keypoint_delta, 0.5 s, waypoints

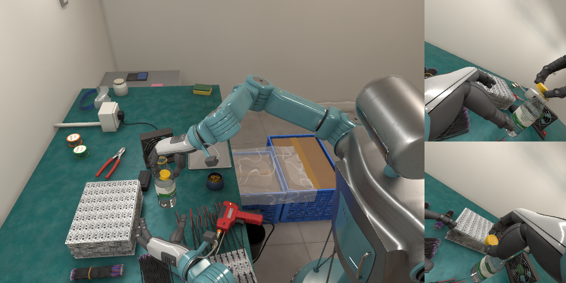R -124 547 525, -25 97 -5, -96 -24 17, 24, tips 15 26 124, 24 64 125, 6 66 125. L -124 628 430, -15 23 96, 99 1 15, 92, tips 15 7 125, 21 -100 125, 4 -101 125. Camera 780, 0 64 77, 100 -1 0

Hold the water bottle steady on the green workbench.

R458482558527498520556515486t501512497i499495498m500494498 L487543587492457507501458506t500500500i500501500m500499500
